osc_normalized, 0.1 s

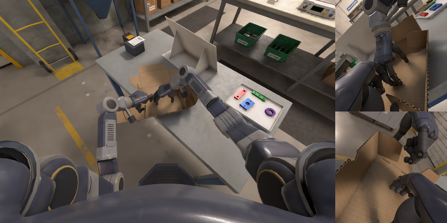R 529 20 817, 1 1 -100, -14 99 1, 80, tips 15 -1 124, 21 93 125, 4 95 125, -13 94 122, -27 93 108. L 472 113 864, 21 -21 -96, -68 67 -29, 29, tips 15 -16 107, 16 -78 108, 6 -44 75, -10 -40 66, -22 -39 59. Base. Head 0 60. Camera 95 0 1454, 50 0 -87, 0 -100 0

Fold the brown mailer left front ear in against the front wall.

[0.000, 0.000, 0.000, 0.000, 0.000, 0.000, -0.35, 0.000, 0.008, -0.003, 0.000, 0.000, 0.000, 0.000, 0.000, 0.000, 0.000, 0.000, 0.000, 0.000, 0.000, 0.000, 0.000, -0.003, -0.002, 0.000, 0.000, 0.000, 0.39, 0.000, 0.000, 0.000, 0.000, 0.000, 0.000, 0.000, 0.000, 0.000, 0.000, 0.000, 0.000, 0.000, 0.000, 0.000, 0.000, 0.000, 0.000, 0.000, 0.000]
